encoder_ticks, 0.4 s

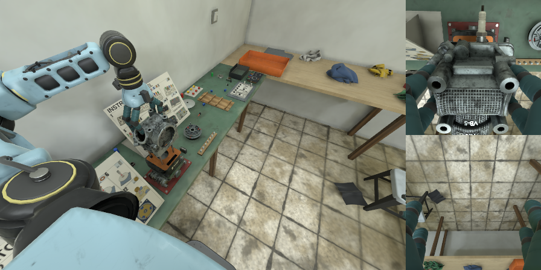R joints -13 91 31 128 90 -88 -51, 420 -338 1138, 34 0 -94, 0 100 0, 112, tips 19 -66 131, 19 66 131, -19 66 131, -19 -66 131. L joints 72 99 -58 123 103 -99 -154, 340 396 1114, 0 -5 -100, 100 0 0, 81, tips 19 48 133, 19 -49 133, -19 -44 131, -19 42 131. Torso joints 768. Base. Head 31 49. Camera 121 43 1465, 56 34 -75, 52 -85 0
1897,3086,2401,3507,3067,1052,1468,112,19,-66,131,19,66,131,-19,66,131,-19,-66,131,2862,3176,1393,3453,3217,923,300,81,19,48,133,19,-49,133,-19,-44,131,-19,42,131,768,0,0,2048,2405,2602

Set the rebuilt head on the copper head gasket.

1898,3080,2401,3508,3065,1048,1466,112,19,-66,131,19,66,131,-19,66,131,-19,-66,131,2811,3201,1331,3474,3175,1030,286,66,19,10,128,20,11,117,-18,16,107,-18,-17,105,769,0,0,2048,2405,2602
